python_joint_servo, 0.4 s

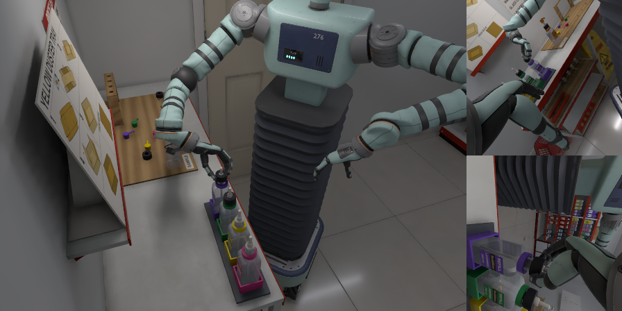R joints 45 34 -36 73 137 -97 -111, 484 -86 177, 36 65 -67, -87 49 1, 28, tips 13 18 104, 17 59 105, 3 59 105. L joints 65 85 -90 131 78 -30 14, 337 211 182, 0 0 -100, -50 87 0, 81, tips 13 10 103, 18 -89 104, 3 -90 105. Torso joints 402. Base. Camera 1122 280 879, -68 -35 -65, -47 89 1
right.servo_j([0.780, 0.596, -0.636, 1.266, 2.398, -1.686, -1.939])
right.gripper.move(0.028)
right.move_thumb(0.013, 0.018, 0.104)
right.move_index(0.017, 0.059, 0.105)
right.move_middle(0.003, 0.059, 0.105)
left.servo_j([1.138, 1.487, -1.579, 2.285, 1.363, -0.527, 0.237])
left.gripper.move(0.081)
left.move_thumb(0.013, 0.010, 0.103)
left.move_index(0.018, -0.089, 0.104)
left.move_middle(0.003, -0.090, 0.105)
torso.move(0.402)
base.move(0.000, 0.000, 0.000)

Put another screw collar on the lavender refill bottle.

right.servo_j([0.784, 0.594, -0.643, 1.261, 2.395, -1.689, -1.934])
right.gripper.move(0.027)
right.move_thumb(0.013, 0.017, 0.104)
right.move_index(0.017, 0.060, 0.105)
right.move_middle(0.003, 0.060, 0.105)
left.servo_j([1.139, 1.486, -1.580, 2.283, 1.366, -0.527, 0.235])
